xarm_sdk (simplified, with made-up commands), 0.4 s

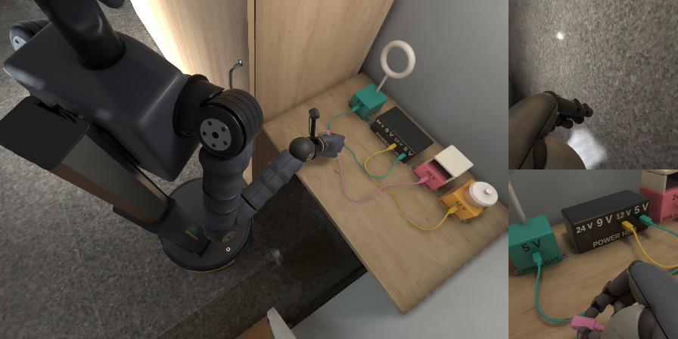R 380 -413 889, 66 21 -72, 30 -95 0, 2, tips 16 36 124, 16 59 125, 7 45 63, -10 43 56, -22 41 51. L 118 276 640, -63 11 -77, -56 -76 35, 96, tips 15 12 123, 21 -106 124, 4 -106 125, -13 -107 122, -28 -104 102. Base. Camera -152 -387 1648, 36 18 -92, 44 -90 0
right.set_servo_cartesian([380.4, -412.6, 889.4, -179.8, -44.0, 17.2])
right.set_gripper_position(14)
right.move_thumb(15.7, 35.7, 123.9)
right.move_index(15.6, 59.4, 125.3)
right.move_middle(6.6, 45.2, 62.7)
right.move_ring(-10.2, 42.7, 55.9)
right.move_little(-21.8, 41.5, 51.1)
left.set_servo_cartesian([118.1, 276.4, 639.9, 155.9, 32.1, -49.7])
left.set_gripper_position(850)
left.move_thumb(15.1, 12.0, 123.1)
left.move_index(21.1, -105.7, 124.2)
left.move_middle(4.0, -106.2, 125.3)
left.move_ring(-12.6, -106.9, 121.5)
left.move_little(-28.1, -104.4, 102.2)
base.move(0.0, 0.0, 0.0)

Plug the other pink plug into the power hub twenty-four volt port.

right.set_servo_cartesian([409.0, -469.7, 890.4, -179.7, -43.9, -7.5])
right.set_gripper_position(0)
right.move_thumb(17.7, 52.6, 117.9)
right.move_index(18.6, 41.4, 118.3)
right.move_ring(-10.6, 42.2, 56.4)
right.move_little(-21.4, 41.4, 51.2)
left.set_servo_cartesian([118.1, 276.1, 640.1, 155.8, 32.2, -49.8])
base.move(-0.1, 0.0, 0.0)
